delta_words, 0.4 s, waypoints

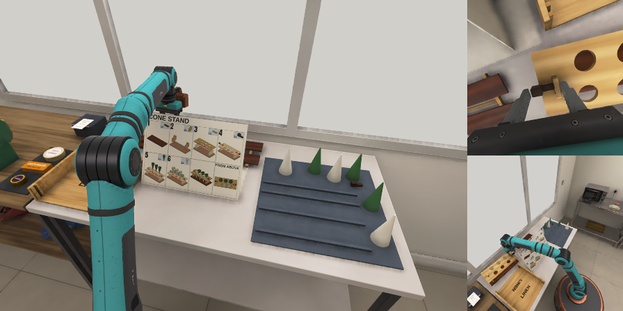R -285 582 977, -2 100 -9, -94 1 35, 58. Camera 700, 0 61 79, 100 -1 0

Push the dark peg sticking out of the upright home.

R left 6 down 4 away 3 tipleft 1 close 32
